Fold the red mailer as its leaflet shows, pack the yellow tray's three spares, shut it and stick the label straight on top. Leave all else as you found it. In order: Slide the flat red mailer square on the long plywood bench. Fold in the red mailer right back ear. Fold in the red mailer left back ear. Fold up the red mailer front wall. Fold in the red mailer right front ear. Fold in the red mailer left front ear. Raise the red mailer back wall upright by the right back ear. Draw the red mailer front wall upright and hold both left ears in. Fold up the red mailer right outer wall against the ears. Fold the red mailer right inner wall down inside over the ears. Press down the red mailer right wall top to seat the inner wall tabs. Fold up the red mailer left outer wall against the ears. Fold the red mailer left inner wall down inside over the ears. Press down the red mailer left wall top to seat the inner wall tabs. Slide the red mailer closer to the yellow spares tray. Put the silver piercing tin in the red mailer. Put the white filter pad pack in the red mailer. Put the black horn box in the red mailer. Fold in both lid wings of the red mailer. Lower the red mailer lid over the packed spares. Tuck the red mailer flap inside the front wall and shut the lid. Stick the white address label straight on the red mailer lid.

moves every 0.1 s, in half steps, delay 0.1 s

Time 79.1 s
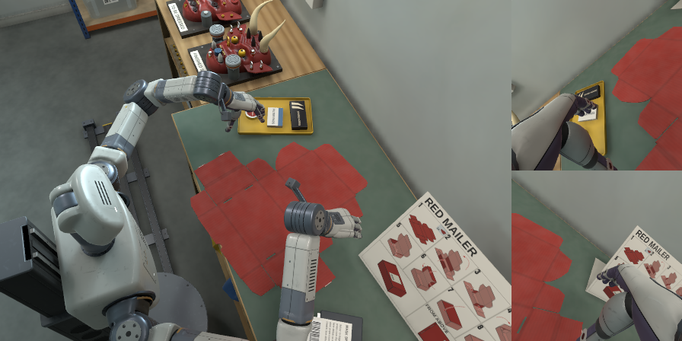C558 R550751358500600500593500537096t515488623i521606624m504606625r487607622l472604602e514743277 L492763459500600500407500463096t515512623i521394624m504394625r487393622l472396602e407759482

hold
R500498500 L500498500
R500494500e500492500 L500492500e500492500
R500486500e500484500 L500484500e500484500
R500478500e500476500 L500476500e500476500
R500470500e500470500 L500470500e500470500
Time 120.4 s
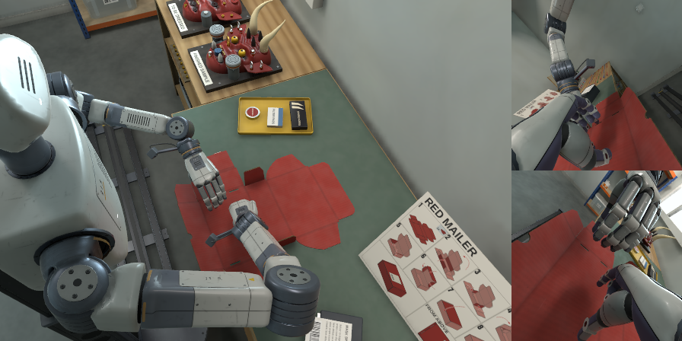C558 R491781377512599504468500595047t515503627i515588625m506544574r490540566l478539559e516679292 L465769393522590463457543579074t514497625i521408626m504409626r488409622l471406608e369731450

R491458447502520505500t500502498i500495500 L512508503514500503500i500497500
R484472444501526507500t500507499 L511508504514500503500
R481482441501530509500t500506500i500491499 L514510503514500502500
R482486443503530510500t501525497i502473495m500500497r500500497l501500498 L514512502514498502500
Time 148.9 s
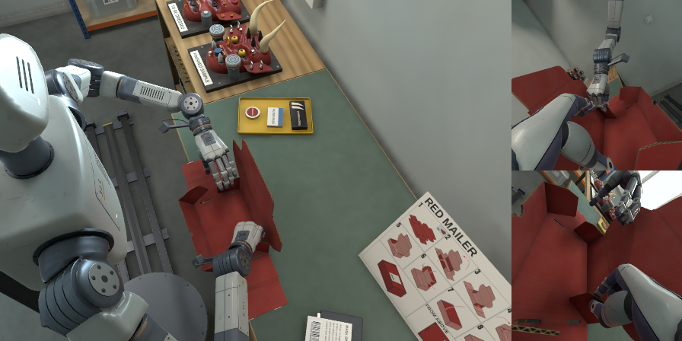C558 R497781364529595513502486599000t516544621i516555624m507545563r490543556l478542551e486718254 L470764408516587453454549574096t516511623i521395625m504395625r487394622l471396603e376718465

hold
Le498508495
Le491526479
Le488544461
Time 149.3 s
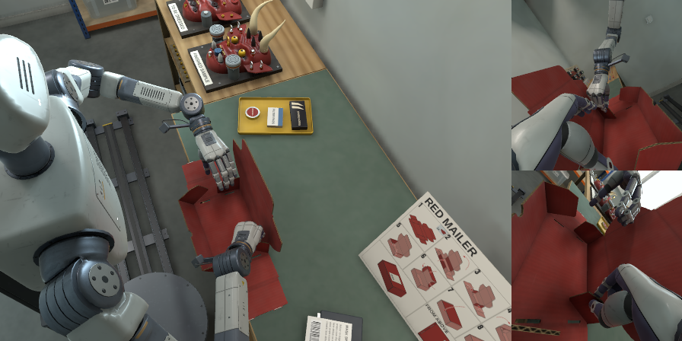C558 R497782364529595513502486599000t516544621i516555624m507545563r490543556l478542551e486718254 L470764408516587453453549574096t516511623i521395625m504395625r487394622l471396603e376720464

Le487552447
Le490556440
Rt505529484i509464475 Le494556435
Le498556430
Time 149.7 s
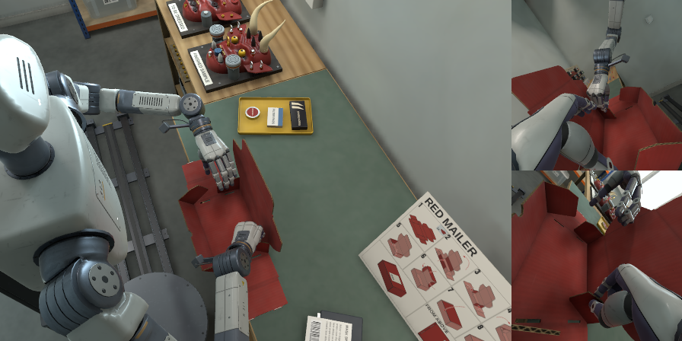C558 R497782364529595513502486599000t516544621i516555624m507545563r490543556l478542551e486718254 L470764408516587453454549574096t516511623i521395625m504395625r487394622l471396603e374732452

R503512499 Le504554426
Le510550422
Le518548419
Le521542420
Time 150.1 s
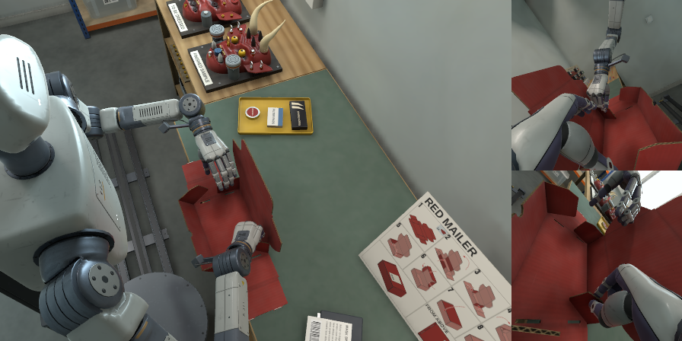C558 R497782364529595513502486599000t516544621i516555624m507545563r490543556l478542551e486718254 L470764408516587453453549574096t516511623i521395625m504395625r487394622l471396603e376742436

Le517526447
hold
hold
hold
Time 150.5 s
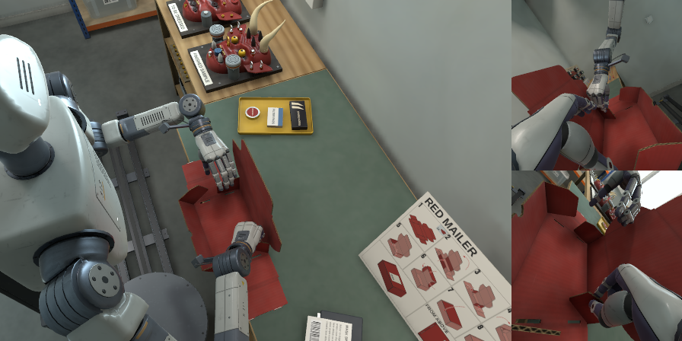C558 R497782364529595513502486599000t516544621i516555624m507545563r490543556l478542551e486718254 L470764407516587453453549574096t516511623i521395625m504395625r487394622l471396603e378745429

Lt506496501i500497499m500499500
Lt536474501i501486494m500490499r500496499
Lt557444487i504472484m500476495r499488496l498496497
Lt550419466i505466474m500463485r497472485l494491493
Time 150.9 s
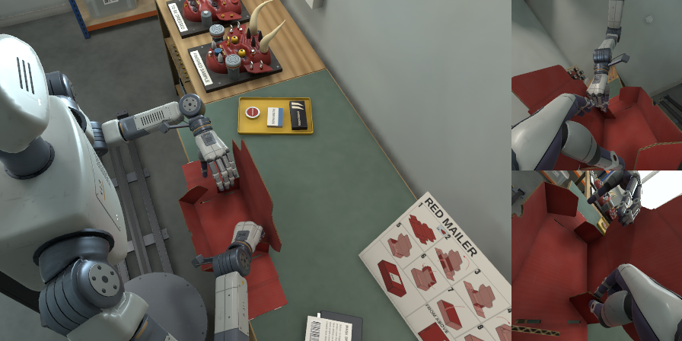C558 R497782364529595513502486599000t516544621i516555624m507545563r490543556l478542551e486718254 L470764407516587453453549574090t553487624i523381618m504383624r487389620l471396602e378745429

Lt510414453i504478482m500469483r496469480l490484486
Lt482438463m500478483l491484485
Li501496495m500489490r498490491l494487486
Lt491491494m500495495r499495495l497494493
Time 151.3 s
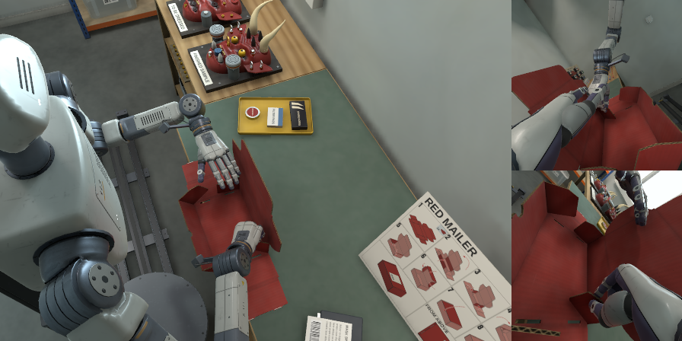C558 R497782364529595513502486599000t516544621i516555624m507545563r490543556l478542551e486718254 L470764407516587453453549574031t561400576i526358599m504349604r483358601l462381590e378745429

Ri509465475 Lt495496498m500498498l498496495
Rt505528484i509464474 L486524498496500499500
L462558493492498499500t496499501
L444584488489496500500t498499500l500498497
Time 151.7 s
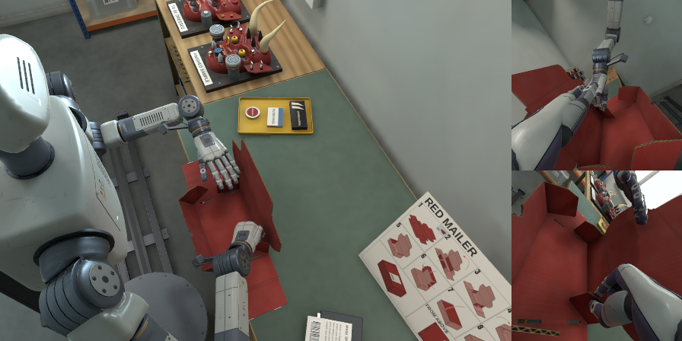C558 R497782364529595513502486599000t516543621i517554623m507545563r490543556l478542551e486718254 L467769407516585451453551572030t556396575i527356596m504347602r483355598l460378587e374746427

L439590486487496501500
L444586488489496500500
L450580491489496500500t501500500l499498497
L466562493
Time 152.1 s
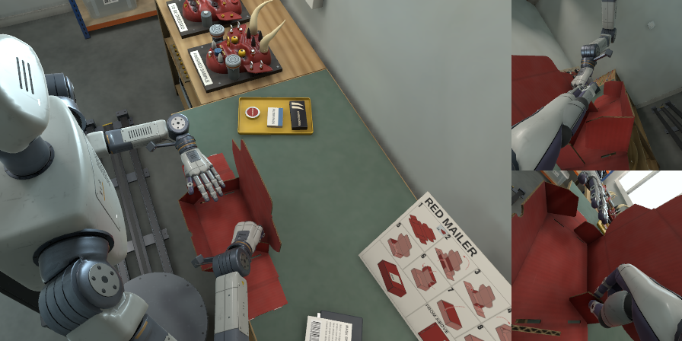C558 R497782364529595513502486599000t516543621i517554623m507545563r490543556l478542551e486718254 L455786404518581444451557566030t556396574i527356596m504347602r483355598l461379588e365745420

L486546498497500501500t499500500
L505528504t497499500
L517514507
L526508510t499500500
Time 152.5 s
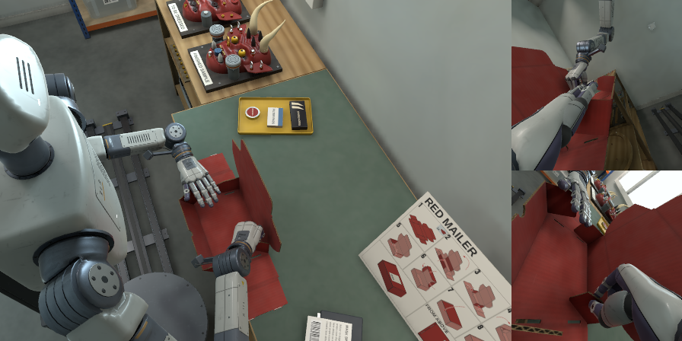C558 R497782364529595513502486599000t516543621i517554623m507545563r490543556l478542551e486718254 L454792404518580443451558565029t555395574i527356596m504347602r483355598l460379588e366746419

L533508513
L540510514t501501501
Rt504528485i509463474 L539512511t499501502
L532516506
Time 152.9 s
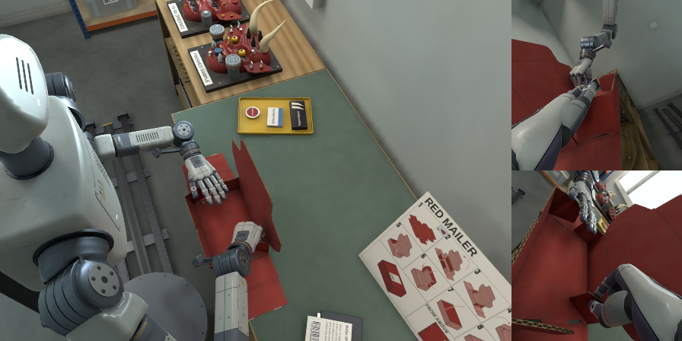C558 R497782364529595513502486599000t516543621i517554623m507545563r490543556l478542551e486718254 L461793407518580443451558565029t555396573i527356596m504347602r483355598l461379587e373747421

L522522500l499499498
L512522496l498499498
L506520496t500501502
hold
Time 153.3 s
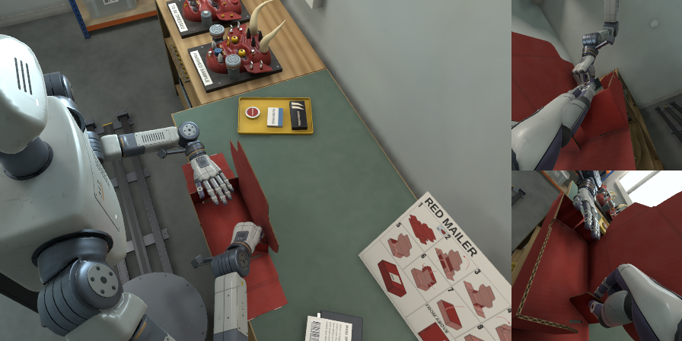C558 R497782364529595513502486599000t516543622i517554623m507545563r490543556l478542551e486718254 L464794407520580443452558566028t552395573i527356596m504347602r483355598l462377586e376748421

L501518498l497500498
Ll497500498
Rt502521490i506472483 Lt502502503l497500498
R506502500t501506498i502491497 Lt503502503l497500497
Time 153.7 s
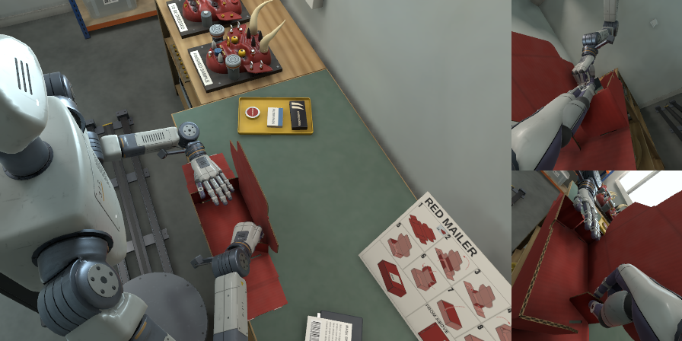C558 R497782364529595513502486599000t516543622i517554623m507545563r490543556l478542551e486718254 L464794407520580444452558566028t552395574i527356596m504347602r483355598l461377586e376748421

R506500500t500499500i500501500 Lt504503503
R506500500t500497500i499503500 Lt506504502
Rt500494500i499505500m500500501r500500501 Lt504503503
Rt500484501i499514501m500501504r500499502l501498503 Lt506504502
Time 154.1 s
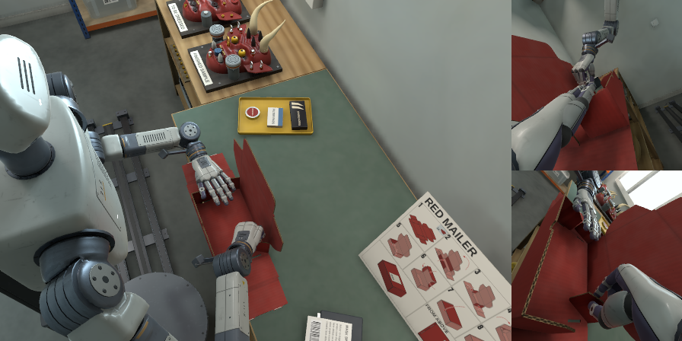C558 R497782364529595512503487599000t516539622i516558624m507545563r490543556l478542551e486718254 L464795407519580443451558565029t553395574i527356596m504347602r483355598l459376582e376748421

R500492500t499486502i499512501m500500505r500498506l500498505
R494464498t499479502i499520501m500497505r500499504l500499504 Lt506504502l500501502
R488440493503496503500t499481501i499516501m500498505l500500502 Lt504503502
R483440483508488507500i500512500m500500505r500500502l500500502 Lt504503503l500501503
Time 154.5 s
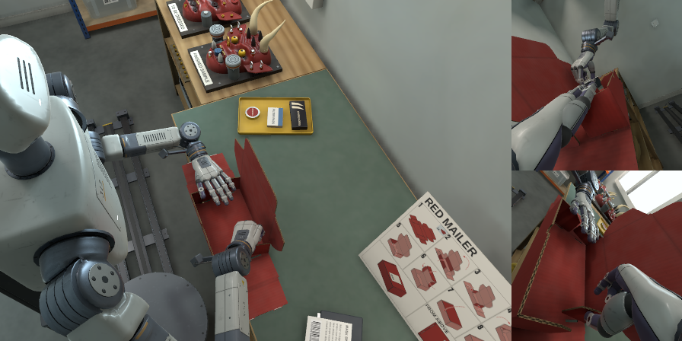C558 R496775363528595513502486599029t515516624i515579626m507543570r490541561l478540555e487715252 L464795407518580443451558566030t555396574i527356596m504347602r483355598l459376582e376748422

R484456474511480511500m499501504 Lt505503503l500502503
R487472473514478512500r500500502 Lt504503503l500502503
R489482474516476515500i500501500r500500502l501500502 Lt504503502l500502503
R489486474517474516500m500500501r500500502 Lt504504502l500502503
